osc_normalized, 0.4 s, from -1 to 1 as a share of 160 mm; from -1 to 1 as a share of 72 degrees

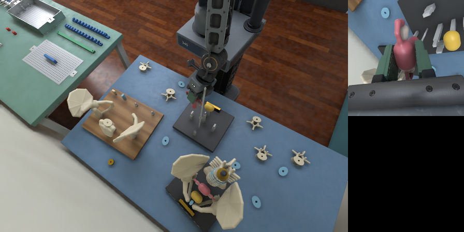R 393 174 230, 37 -11 -92, -90 21 -39, 30. Base. Camera 696 382 868, -26 -31 -91, -65 76 -7

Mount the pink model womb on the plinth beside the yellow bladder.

[-0.067, 0.299, -0.090, -0.149, 0.113, 0.164, 0.98, 0.000, 0.000, 0.000]
